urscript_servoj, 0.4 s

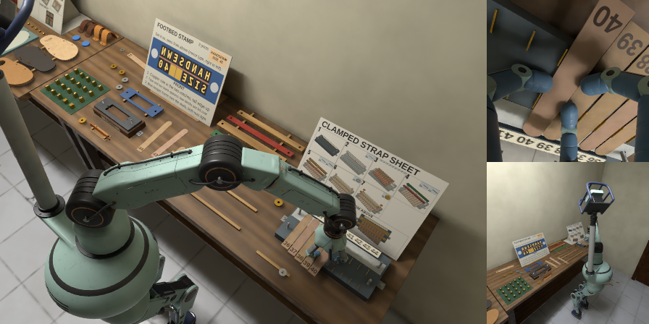R joints 54 55 65 8 56 -148, 353 -520 854, -1 1 -100, 0 100 1, 29, tips 0 -25 133, 19 12 132, -17 12 131. Torso joints 268. Base. Camera -191 -637 1954, 48 39 -79, 63 -77 0
servoj([0.9401, 0.9548, 1.1340, 0.1334, 0.9854, -2.5777])
rq_move(203)
set_thumb([0.000, -0.025, 0.133])
set_index([0.019, 0.012, 0.132])
set_middle([-0.017, 0.012, 0.131])
set_torso([0.268])
set_base([0.000, 0.000, 0.0000])

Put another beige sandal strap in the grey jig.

servoj([0.9397, 0.9551, 1.1330, 0.1337, 0.9857, -2.5779])
rq_move(168)
set_thumb([0.000, -0.032, 0.133])
set_index([0.027, 0.016, 0.133])
set_middle([-0.029, 0.016, 0.133])
